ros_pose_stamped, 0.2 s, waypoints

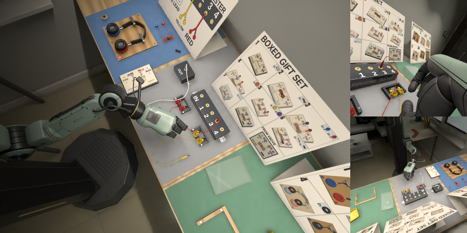R 495 -327 865, 25 -31 -92, 17 -92 36, 9, tips 22 36 129, 23 77 131, 8 53 89, -14 48 79. Camera 367 -433 1532, 22 19 -96, 67 -75 0
pose: {position: {x: 0.4948, y: -0.3268, z: 0.8652}, orientation: {x: 0.973, y: 0.105, z: 0.112, w: 0.172}}
gripper: {position: 0.0092}
thumb: {thumb_x: 0.0220, thumb_y: 0.0363, thumb_z: 0.1285}
index: {index_x: 0.0235, index_y: 0.0766, index_z: 0.1306}
middle: {middle_x: 0.0084, middle_y: 0.0527, middle_z: 0.0892}
ring: {ring_x: -0.0135, ring_y: 0.0482, ring_z: 0.0794}

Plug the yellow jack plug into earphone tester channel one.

pose: {position: {x: 0.4707, y: -0.3509, z: 0.8515}, orientation: {x: 0.979, y: 0.037, z: 0.140, w: 0.144}}
gripper: {position: 0.0099}
thumb: {thumb_x: 0.0221, thumb_y: 0.0362, thumb_z: 0.1285}
index: {index_x: 0.0233, index_y: 0.0768, index_z: 0.1307}
middle: {middle_x: 0.0083, middle_y: 0.0527, middle_z: 0.0890}
ring: {ring_x: -0.0135, ring_y: 0.0482, ring_z: 0.0790}
